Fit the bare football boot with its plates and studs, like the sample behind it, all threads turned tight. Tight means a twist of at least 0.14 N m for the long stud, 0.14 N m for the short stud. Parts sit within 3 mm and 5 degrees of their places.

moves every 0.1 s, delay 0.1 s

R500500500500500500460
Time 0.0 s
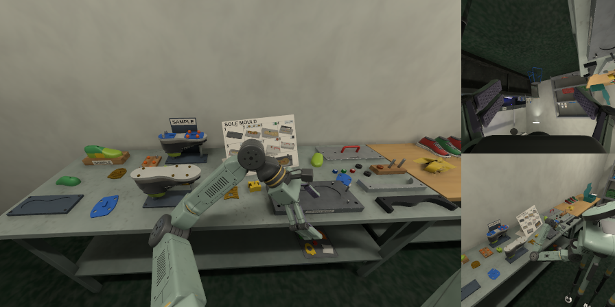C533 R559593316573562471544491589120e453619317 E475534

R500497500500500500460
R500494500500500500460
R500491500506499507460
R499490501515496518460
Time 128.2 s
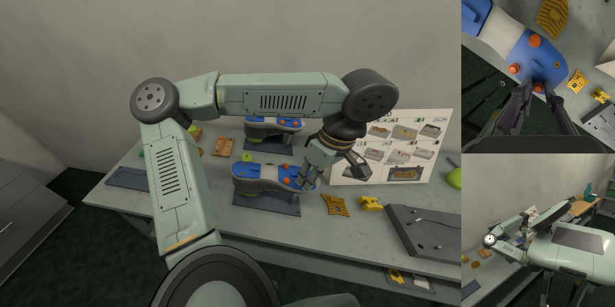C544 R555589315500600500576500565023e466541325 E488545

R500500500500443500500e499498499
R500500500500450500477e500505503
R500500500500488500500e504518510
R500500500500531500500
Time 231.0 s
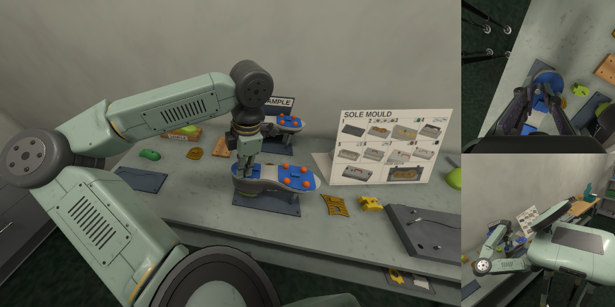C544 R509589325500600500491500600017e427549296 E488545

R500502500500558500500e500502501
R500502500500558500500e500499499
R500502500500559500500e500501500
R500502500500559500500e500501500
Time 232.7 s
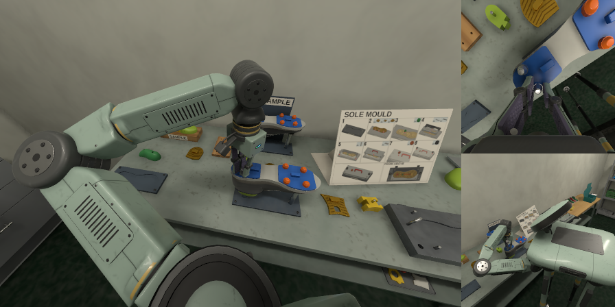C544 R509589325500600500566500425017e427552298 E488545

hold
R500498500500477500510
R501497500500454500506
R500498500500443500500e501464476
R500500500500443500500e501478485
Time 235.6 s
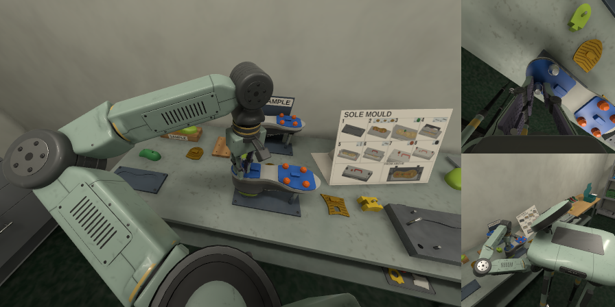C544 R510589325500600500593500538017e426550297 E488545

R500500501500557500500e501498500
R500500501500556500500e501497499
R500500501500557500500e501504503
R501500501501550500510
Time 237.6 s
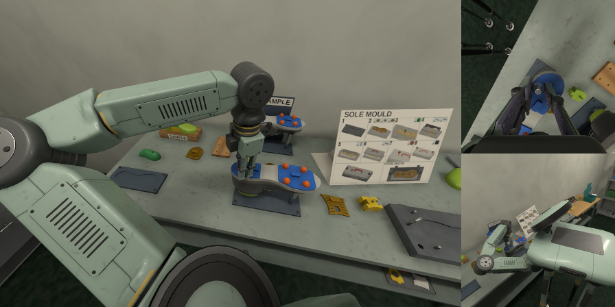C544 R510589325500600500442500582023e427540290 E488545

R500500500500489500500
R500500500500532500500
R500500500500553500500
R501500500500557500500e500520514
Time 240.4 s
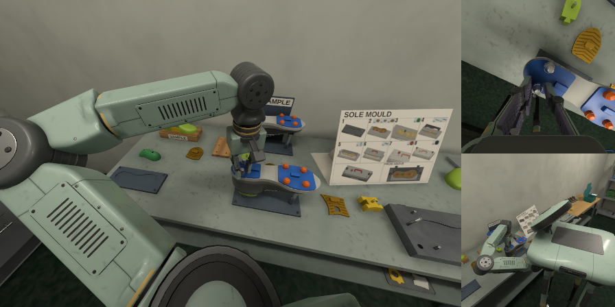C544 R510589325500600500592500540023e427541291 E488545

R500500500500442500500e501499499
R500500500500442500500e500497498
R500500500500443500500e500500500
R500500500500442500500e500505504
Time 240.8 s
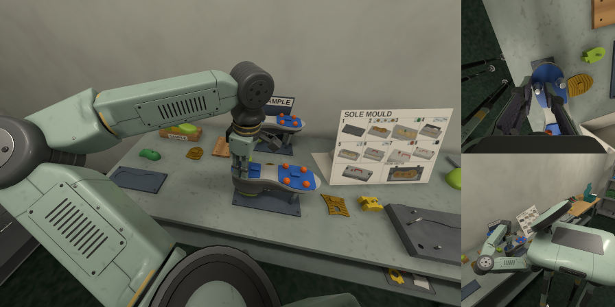C544 R510589325500600500521500598023e427540290 E488545

R500500500500443500500e499505503
R500500500500443500500e500500500
R500500500500442500500e500498498
R500500500500450500477e500505503
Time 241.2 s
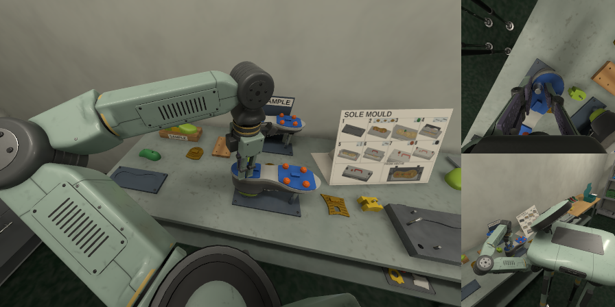C544 R510589325500600500442500581023e427541291 E488545

R500500500500489500500e499519513
R500500500500531500500
R500500500500554500500e500519513
R500500500500558500500e500506504
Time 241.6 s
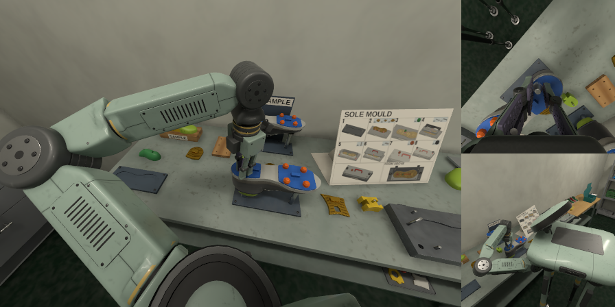C544 R510589325500600500461500592017e427549296 E488545

R500500500500558500500e500501501
R500500500500557500500e500501501
R500500500500558500500e500499499
R500500500500557500500e501498499
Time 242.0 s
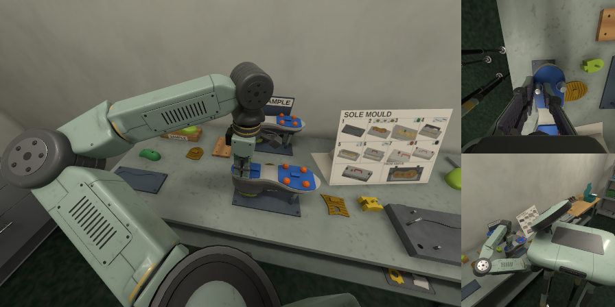C544 R510589325500600500534500594017e427550296 E488545

R500500501500557500500e500500500
R500500501500557500500e500501501
R500500501500557500500e501502502
R500500501500556500500e501504503
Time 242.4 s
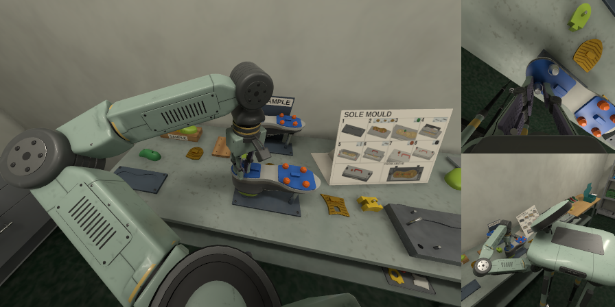C544 R510589325500600500596500528017e427550296 E488545

R500500501500557500500e500503502
R500500501500557500500e501498500
R500500501500558500500e501502502
R501500501500549500510e500501501
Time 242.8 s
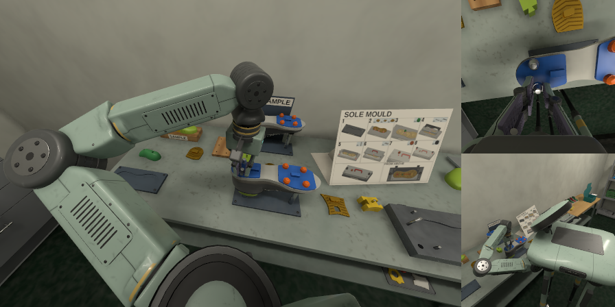C544 R509589325500600500586500448017e427550297 E488545

R501500501500512500505e500488493
R501500501501469500500
R501500501501446500500
R501500501500442500500e501480487
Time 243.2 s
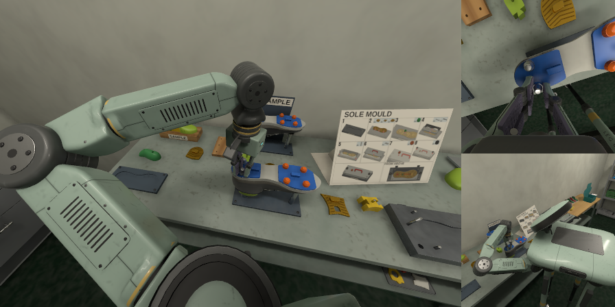C544 R509589325500600500591500458017e427546294 E488545

R500500501500442500500e500496497
R500500501501442500500e499502501
R500500500501442500500e500499499
R500500500500443500500e500497498
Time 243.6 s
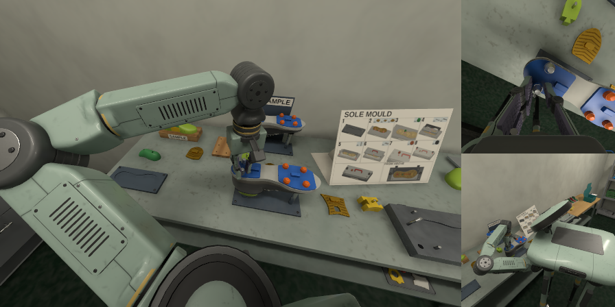C544 R510589325500600500591500541022e427541291 E488545

R500500500500443500500e499501500
R500500500500444500500e500502501
R500500500500444500500e500499499
R500500500500442500500e500497498
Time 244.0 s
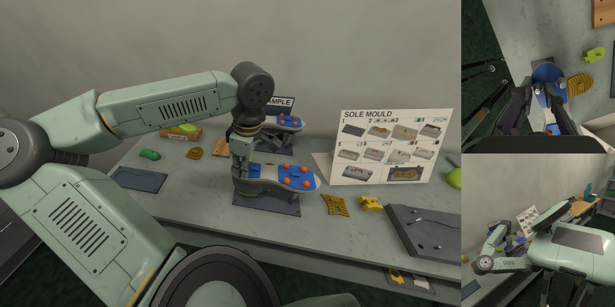C544 R510589325500600500532500595022e427541291 E488545

R500500500500442500500e500500500
R500500500500443500500e500501500
R500500500500442500500e500499499
R500500500500450500478e500501501
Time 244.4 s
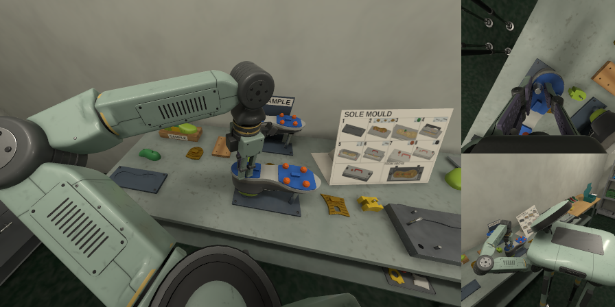C544 R510589325500600500451500587022e427540291 E488545

R500500500500489500500
R500500500500531500500
R500500500500553500500
R500500500500557500500e500520513
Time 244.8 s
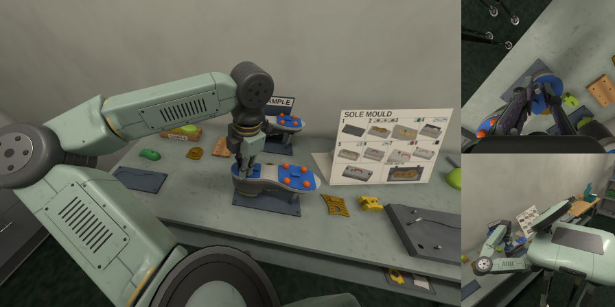C544 R510589325500600500452500588017e427545293 E488545

R500500500500557500500e500503502
R500500500500558500500e500497498
R500500500500558500500e500500500
R500500501500557500500e500501501
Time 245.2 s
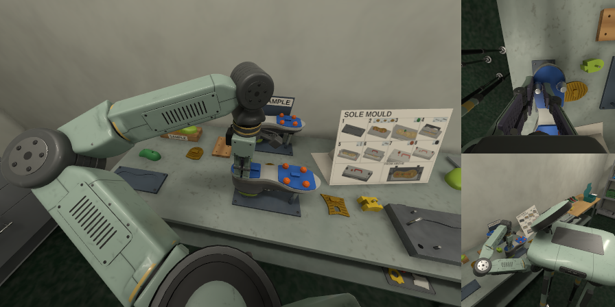C544 R510589325500600500534500594017e427549297 E488545

R500500501500557500500e500498499
R500500501500557500500e500497498
R500500501500556500500e500500500
R500500501500557500500e501501501
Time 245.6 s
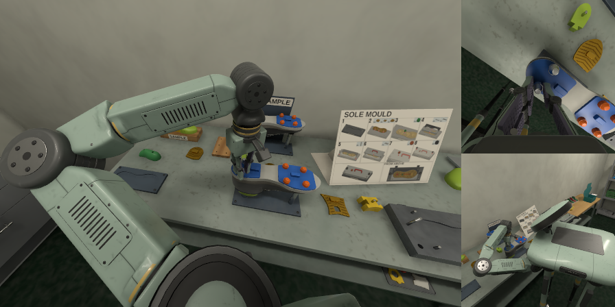C544 R510589325500600500596500528017e427550296 E488545

R500499501500557500500e501498500
R500499502500557500500e501497499
R501499502500557500500e501502503
R501499502500553500500
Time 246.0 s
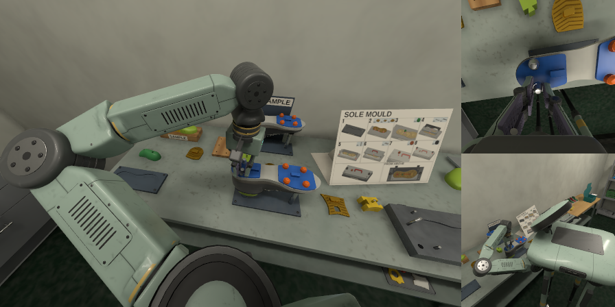C544 R509589325500600499590500457017e427549296 E488545

R501499501501535499500
R501499501501513499500
hold
hold
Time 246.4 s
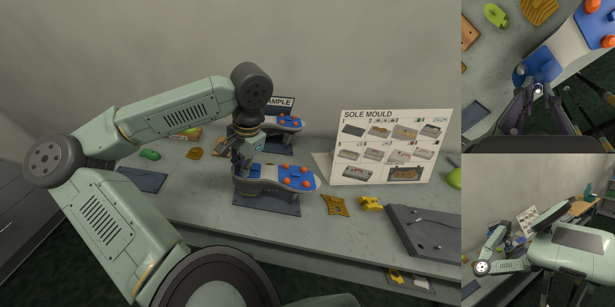C544 R509589325500600500565500424017e427554299 E488545

R500500500500500500500
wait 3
R501500501500476500510
R501499501500453500505
R501499501501443500500e500465478
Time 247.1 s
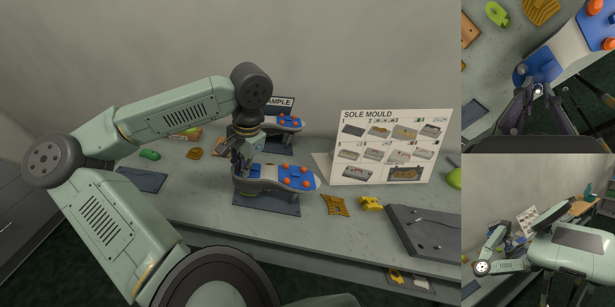C544 R509589325500600500574500433019e427553298 E488545

R500500500501443500500
R500500500500443500500e501482488
R500500500500444499500e500499499
R500500501500442499500e499503501
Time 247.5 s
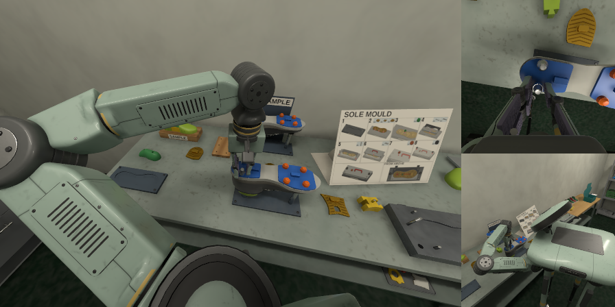C544 R510589325500600500598500520022e427541291 E488545

R500500500500442500500e500499499
R500500499500443500500e501498498
R500500500500443500500e500500500
R500500500500443500500e500501501
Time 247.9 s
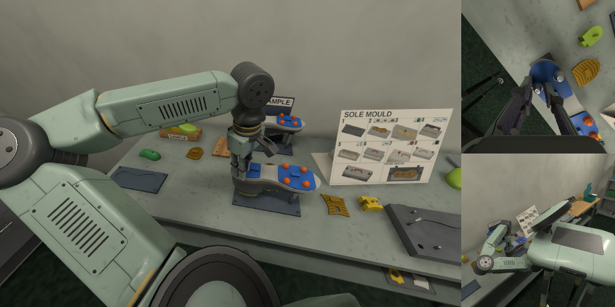C544 R510589325500600500551500586022e427541291 E488545

R500500500500443500500e500499499
R500500500500443500500e500498498
R500500500500443500500e500500500
R500500500500444500500e500501501
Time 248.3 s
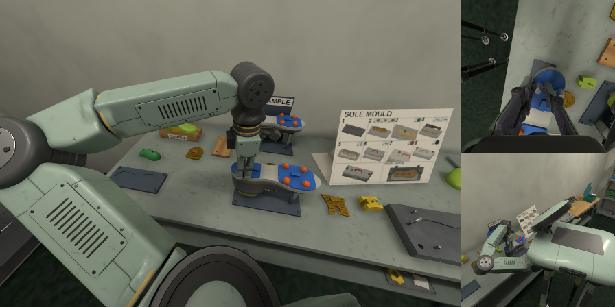C544 R510589325500600500469500595022e427540290 E488545

R500500500500451500478e500499499
R500500500500490500500
R500500500500531500500
R500500500500554500500
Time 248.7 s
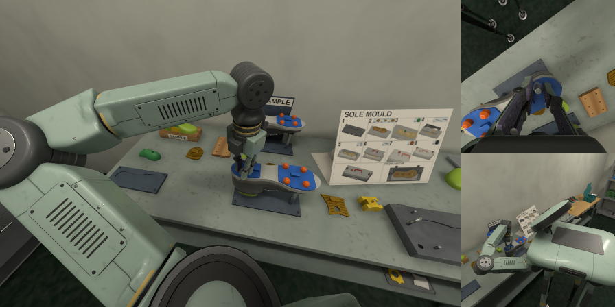C544 R509589325500600500436500577018e427544293 E488545

R500500500500557500500e501520514
R500500500500558500500e500508505
R500500500500558500500e500502501
R500500500500558500500e500502501
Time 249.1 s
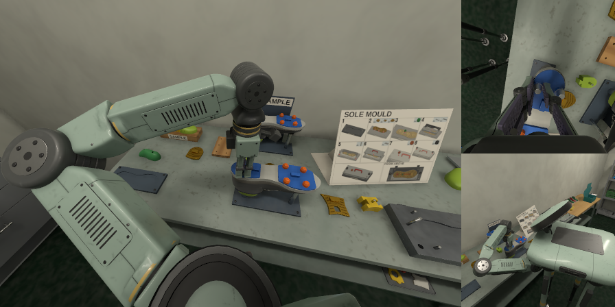C544 R510589325500600500513500599017e427550297 E488545

R500500500500558500500e500498499
R500500501500557500500e500496498
R500500501500557500500e501499500
R500499501500558500500e501501501
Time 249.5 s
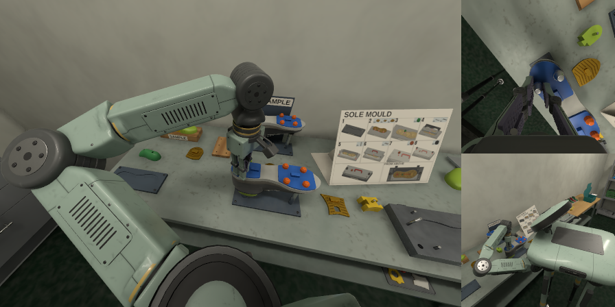C544 R510589325500600500582500557017e426550296 E488545

R500499501500558500500e501499500
R500499501500558500500e501497499
R500499501500558500500e501499501
R500499501500557500500e501501502
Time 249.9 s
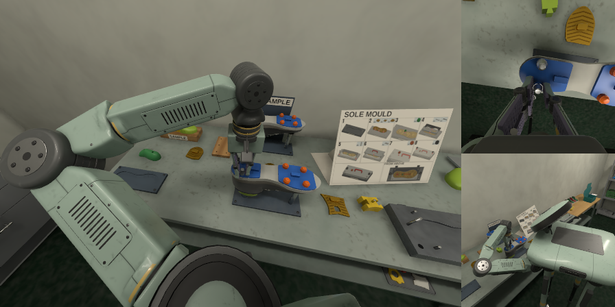C544 R509589325500600500597500477017e426549296 E488545

R501499501500550500510
R501499501500510500505e501498500
R500500501500469500500
R499500500500447500500e500467477
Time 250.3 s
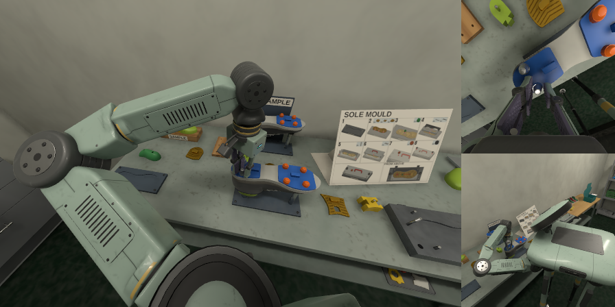C544 R510589325500600500576500435024e427551297 E488545

R500500499501443500500e501476483
R500500500500441500500e501486490
R500500500500442500500e500495497
R500500500500443500500e499500500
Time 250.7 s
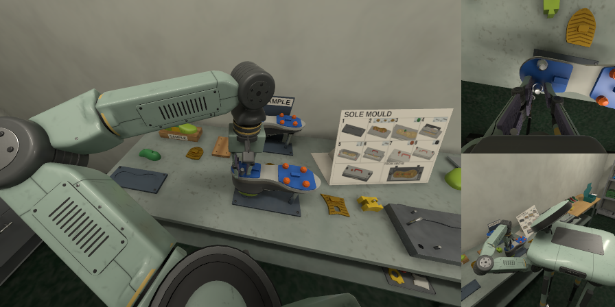C544 R510589325500600500599500510022e427541291 E488545

R500500500501443500500e499502501
R500500500500443500500e500500499
R500500500500443500500e500498498
R500500500500442500500e500501500
